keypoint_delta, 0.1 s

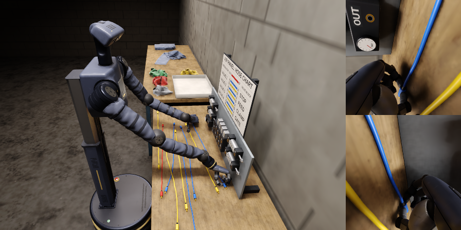R 319 987 763, 16 73 -66, 97 -1 23, 2, tips 17 34 106, 19 59 108, 6 44 68, -10 40 61, -21 40 55. L 178 987 1404, -14 73 66, -98 1 -21, 2, tips 17 -35 106, 19 -60 108, 6 -44 69, -10 -40 61, -21 -40 55. Base. Camera 989, 1 54 84, 100 -1 0

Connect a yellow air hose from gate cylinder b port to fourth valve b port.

R500494499503500502494501500t503522486i504479486m500500498r500500498l500500498 L500495500502499501493499499t503480487i504521486m500500498r500500497l500500498 B500500500
